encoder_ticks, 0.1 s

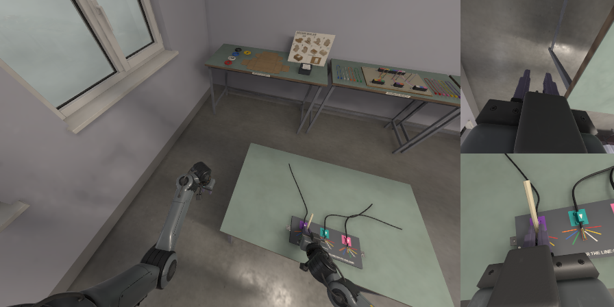R joints 24 57 -76 104 14 -44 73, 473 -279 56, 71 0 -70, 0 -100 0, 8. L joints 13 -2 11 84 -35 -98 26, 499 252 67, 0 0 -100, 1 -100 0, 30. Torso joints 542. Base. Camera 229 24 866, 55 19 -81, 33 -94 0
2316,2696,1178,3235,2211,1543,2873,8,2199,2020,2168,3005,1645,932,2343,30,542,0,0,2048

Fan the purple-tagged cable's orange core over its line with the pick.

2317,2688,1181,3223,2206,1547,2874,0,2199,2019,2168,3006,1645,932,2343,30,543,0,0,2048
